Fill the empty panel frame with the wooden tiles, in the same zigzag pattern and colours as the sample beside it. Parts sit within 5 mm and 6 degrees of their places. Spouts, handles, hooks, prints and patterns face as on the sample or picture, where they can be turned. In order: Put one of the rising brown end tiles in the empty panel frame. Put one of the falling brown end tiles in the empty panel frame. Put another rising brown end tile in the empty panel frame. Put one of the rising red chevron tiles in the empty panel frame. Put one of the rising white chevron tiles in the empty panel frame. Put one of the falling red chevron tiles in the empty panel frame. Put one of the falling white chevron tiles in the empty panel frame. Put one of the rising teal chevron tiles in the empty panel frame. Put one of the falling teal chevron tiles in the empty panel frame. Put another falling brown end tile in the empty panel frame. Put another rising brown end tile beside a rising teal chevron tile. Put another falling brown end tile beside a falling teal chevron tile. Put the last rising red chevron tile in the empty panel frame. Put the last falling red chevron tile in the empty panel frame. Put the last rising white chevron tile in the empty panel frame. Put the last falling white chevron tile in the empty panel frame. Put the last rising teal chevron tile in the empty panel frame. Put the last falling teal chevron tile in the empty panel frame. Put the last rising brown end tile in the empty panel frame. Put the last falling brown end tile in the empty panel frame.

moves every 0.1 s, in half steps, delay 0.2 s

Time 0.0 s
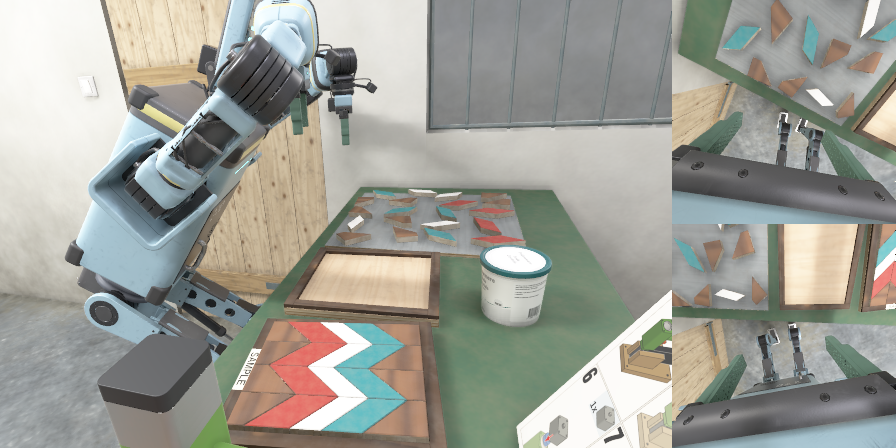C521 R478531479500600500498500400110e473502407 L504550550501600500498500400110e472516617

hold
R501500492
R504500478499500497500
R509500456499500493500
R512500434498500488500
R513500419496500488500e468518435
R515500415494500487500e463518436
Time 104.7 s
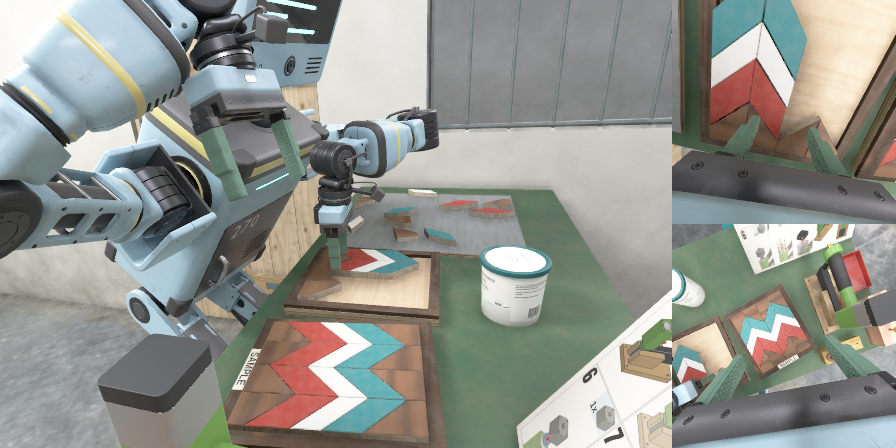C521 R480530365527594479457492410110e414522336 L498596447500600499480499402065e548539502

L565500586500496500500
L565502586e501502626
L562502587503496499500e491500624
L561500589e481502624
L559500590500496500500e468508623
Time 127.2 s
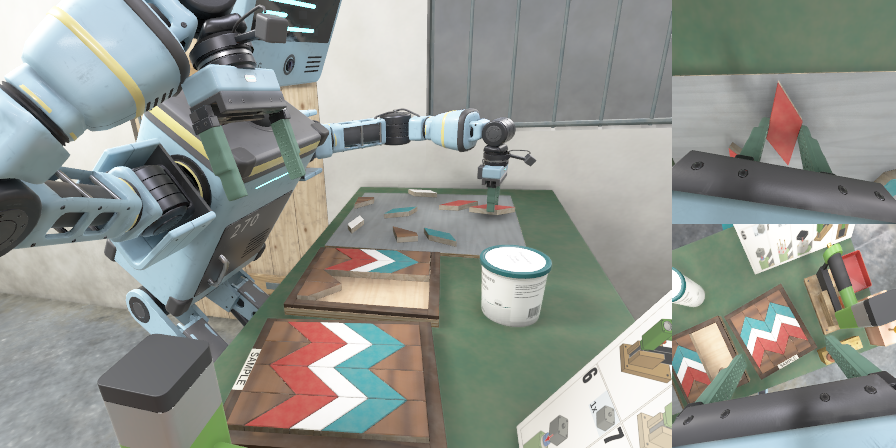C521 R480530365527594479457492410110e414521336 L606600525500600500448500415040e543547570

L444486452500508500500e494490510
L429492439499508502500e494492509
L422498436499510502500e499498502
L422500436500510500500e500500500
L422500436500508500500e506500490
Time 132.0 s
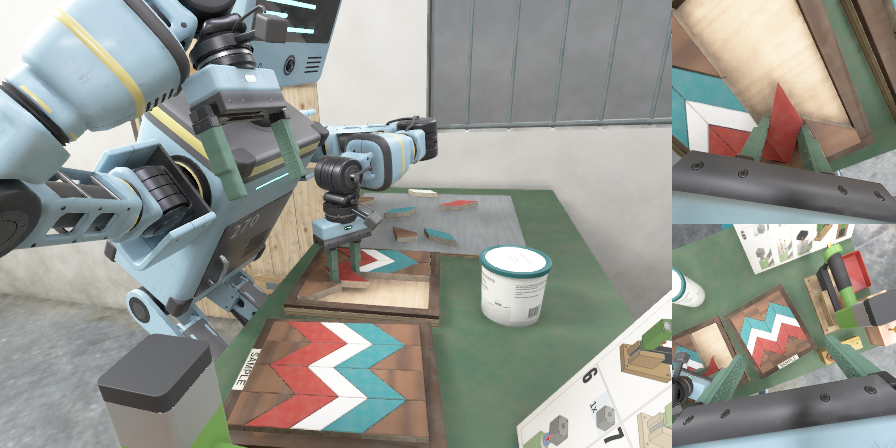C521 R480530365527594479457492410110e414522336 L498602437500600500415500448040e547544498

L502496501500502500500
L501486503500504500505
L508480512500510500500
L519476523500518500500
L536480540500526500500
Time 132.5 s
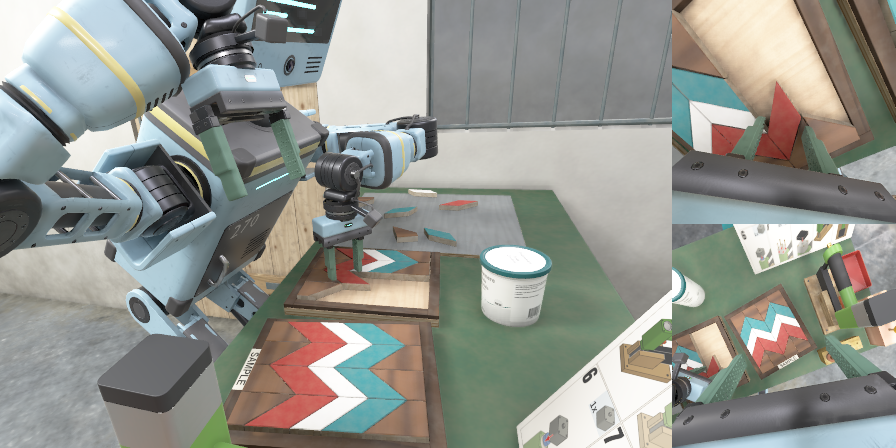C521 R480530365527594479457492410110e414522336 L498600438500600500413500450052e547543498

L550486559500532500500
L559494573500532500500e523498598
L565498580500532500500e519502609
L566500583500532500500e510502614
L566500583502534501500
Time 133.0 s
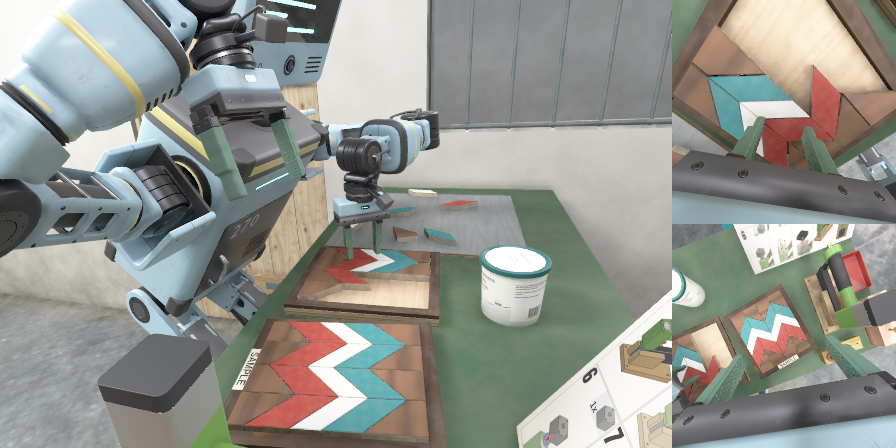C521 R480530365527594479457492410110e414522336 L509596450500600500404500471052e552542515

L566500583502534501500
L565502580500532500500
L567500581501532498500
L567500581501534498500
L566500583500534500500
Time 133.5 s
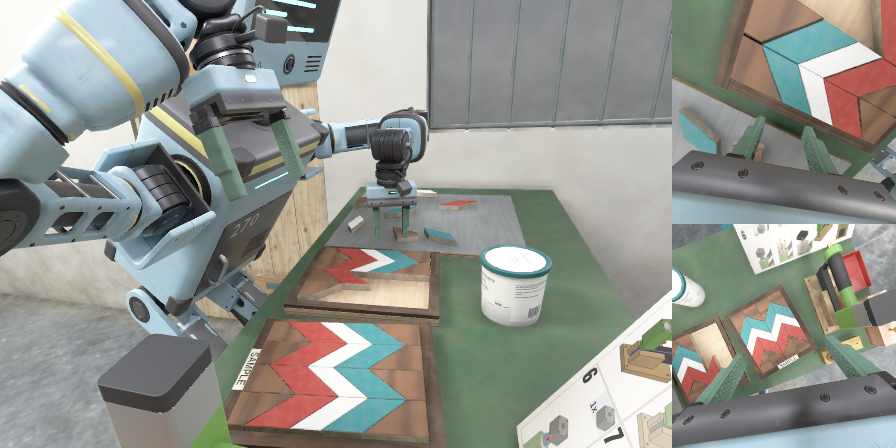C521 R480530365527594479457492410110e414521336 L529596474500600499400500504052e552544546

L566500583500534500500e460498594
L567500581501534498500
L568500579501534498500
L567500581500532500500
L566502583502532501500
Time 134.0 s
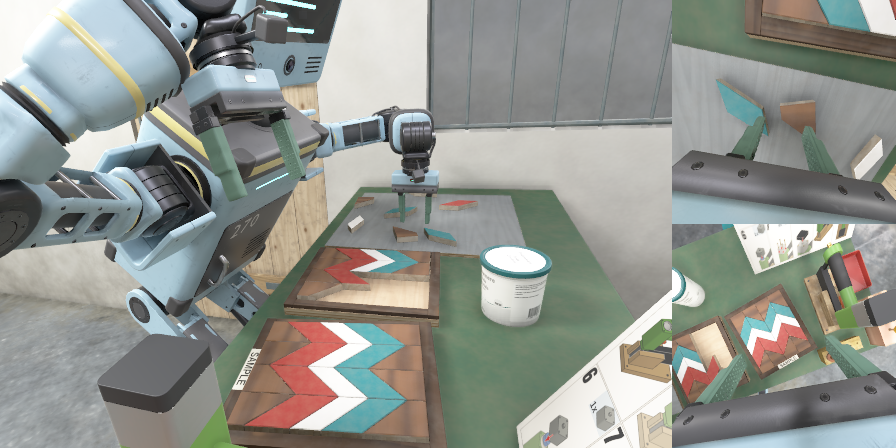C521 R480530365527594479457492410110e414522336 L545596494500600500405500532052e542545572

L566500583501534498500
L567500581501534498500
L567500581501534498500
L567500581500534500500
L567500581500534500500
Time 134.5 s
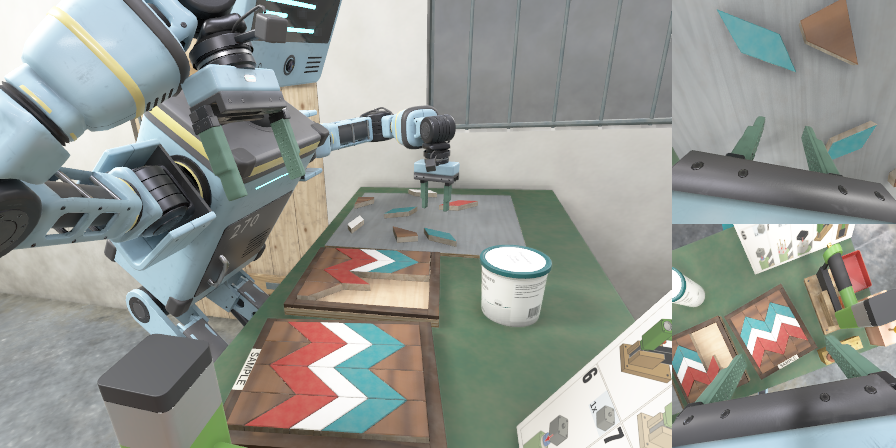C521 R480530365527594479457492410110e414522336 L565596518500600500421500562052e531547587

L565500580501532498500e485492516
L562506577501534498500
L558510571501534498500
L546518557500530500500
L532520539500524500500
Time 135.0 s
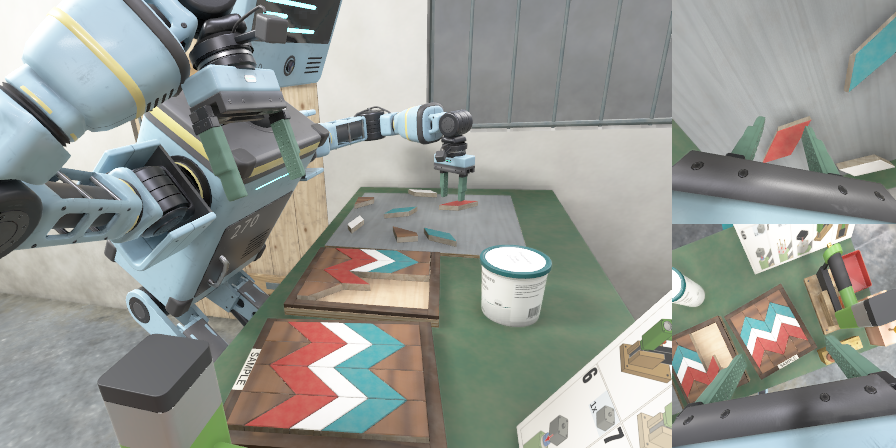C521 R480530365527594479457492410110e414522336 L581596538500600500441500581052e526546592

L518518520501516498500
L508512507501508498500
L501506503
hold
hold
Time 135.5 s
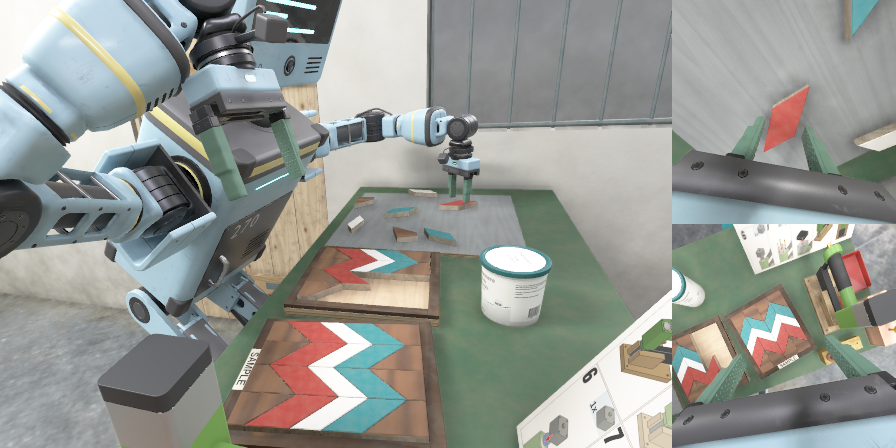C521 R480530365527594479457492410110e414522336 L589601547500600500458500591052e526547592

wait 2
L499508497
L497516497
L497518497
L498512499
L500508500
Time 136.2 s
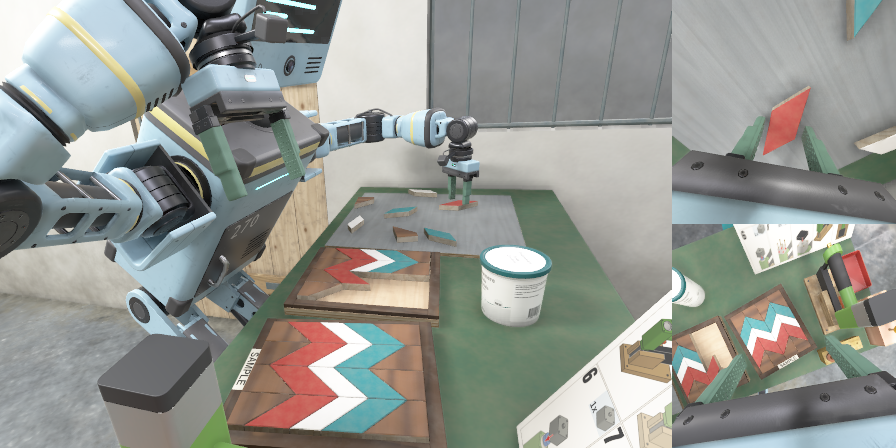C521 R480530365527594479457492410110e414522336 L588602547500600500458500591052e525548592

hold
hold
L500500500500500500485
hold
hold
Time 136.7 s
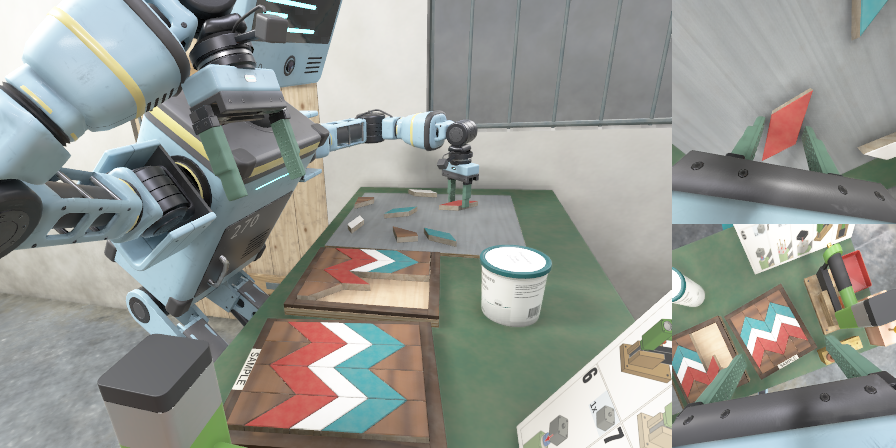C521 R480530365527594479457492410110e414522336 L588604546500600500457500591052e525548592

hold
L500498500
L500490500500500500496
L500480500
L497470497
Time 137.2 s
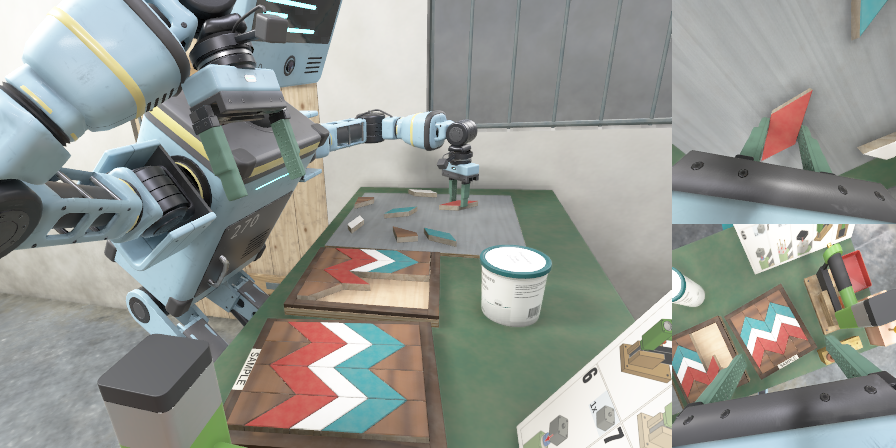C521 R480530365527594479457492410110e414522336 L588604546500600500458500591040e525548592

L493464491
L482468475
L469478459
L455486439502498501500
L444492424
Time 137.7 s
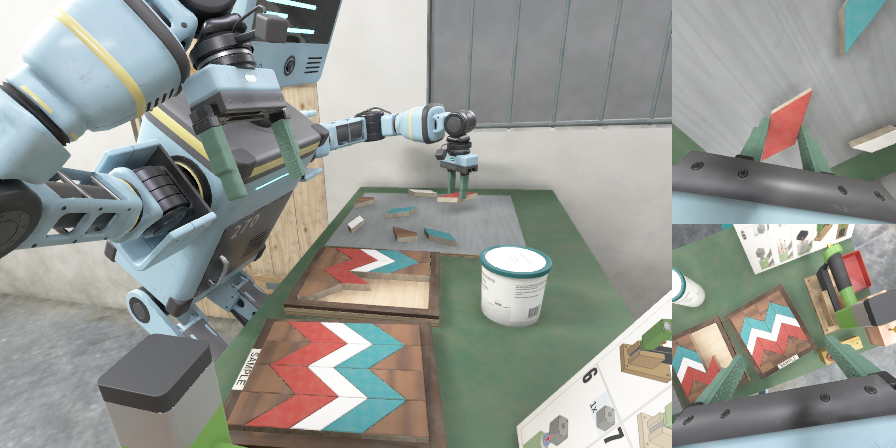C521 R480530365527594479457492410110e414522336 L585596543500600500457500591040e525547592

L438498417499498502500e517492485
L438500417
L438500417499498502500
L438500417500498500500
L437500415500498500500
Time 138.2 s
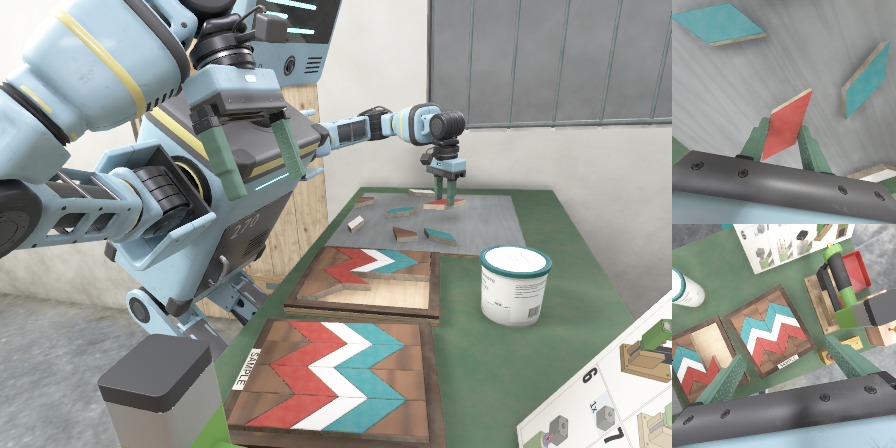C521 R480530365527594479457492410110e414522336 L570595522500600500456500590040e529546589

L437500415
L438500417499498502500e539492447
L438500417e539490445
L438500417498498499500
L438500417
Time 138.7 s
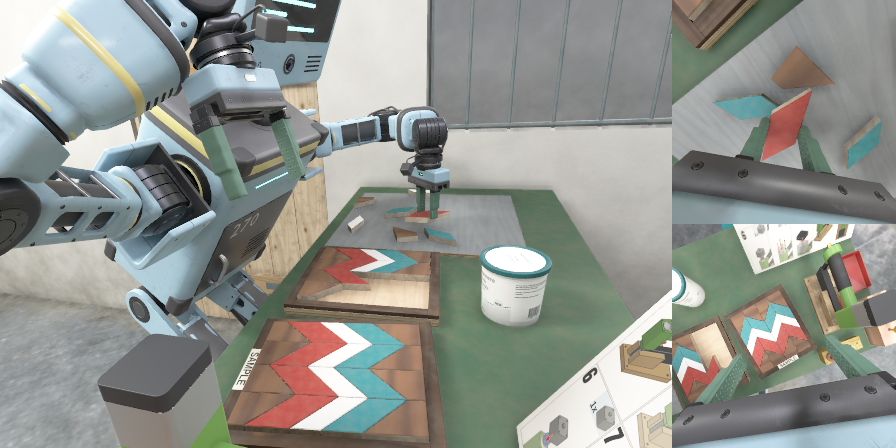C521 R480530365527594479457492410110e414521336 L553595500500600501454499589040e539545577

L440498418499498502500
L438500417499498502500e535496408
L438500417e529488406
L438500417500498500500
L438500417
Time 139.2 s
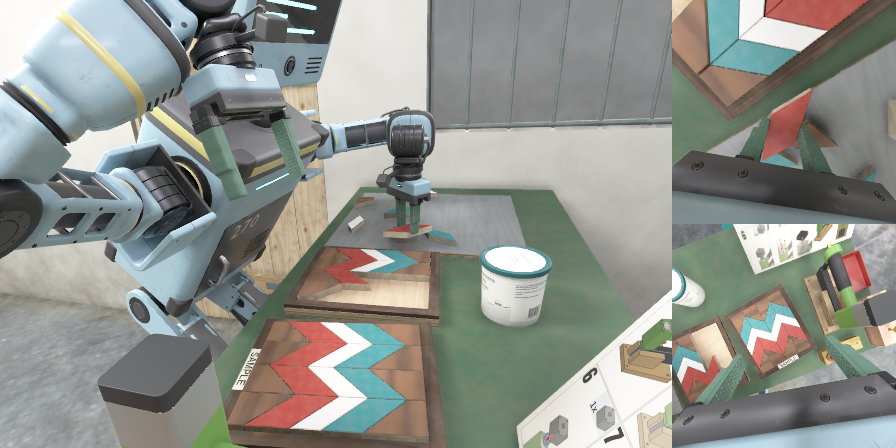C521 R480530365527594479457492410110e414522336 L536595477500600500453500588040e549544556

L438500417499498502500
L438500417497498501500
L437500416498498499500e496490393
L438498417500498500500
L438498417500498500500
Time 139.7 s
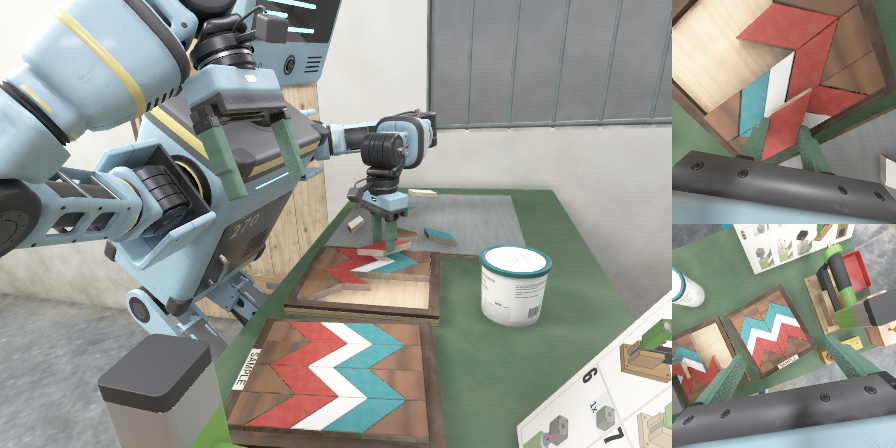C521 R480530365527594479457492410110e414521336 L521595457500600500451499587040e553543527

L438500417
L440502420497498501500
L444504426
L451506435500498500500e465496426
L464508451500498500500
